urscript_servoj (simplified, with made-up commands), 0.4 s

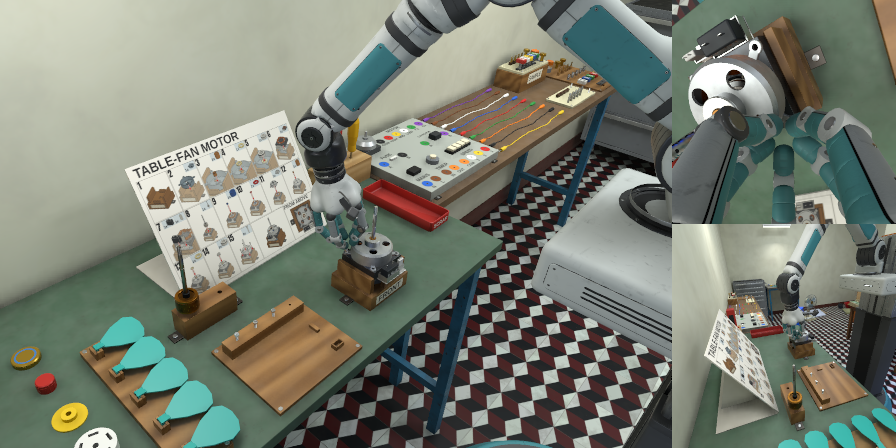R joints -19 49 93 -8 51 16, 559 144 126, -17 -17 -97, 97 13 -20, 15, tips 0 -15 147, 15 -4 146, 9 12 146, -9 12 147, -15 -5 147. Torso joints 798. Base. Camera 4 819 761, 54 -62 -57, -74 -68 4
servoj([-0.3310, 0.8585, 1.6238, -0.1401, 0.8848, 0.2814])
rq_move(231)
set_thumb([0.000, -0.015, 0.147])
set_index([0.015, -0.004, 0.146])
set_middle([0.009, 0.012, 0.146])
set_ring([-0.009, 0.012, 0.147])
set_little([-0.015, -0.005, 0.147])
set_torso([0.798])
set_base([0.000, 0.000, 0.0000])

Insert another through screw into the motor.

servoj([-0.3429, 0.8534, 1.6168, -0.1387, 0.8986, 0.2825])
rq_move(230)
set_thumb([0.000, -0.016, 0.147])
set_index([0.016, -0.005, 0.146])
set_middle([0.010, 0.014, 0.146])
set_ring([-0.010, 0.013, 0.147])
set_little([-0.015, -0.006, 0.147])
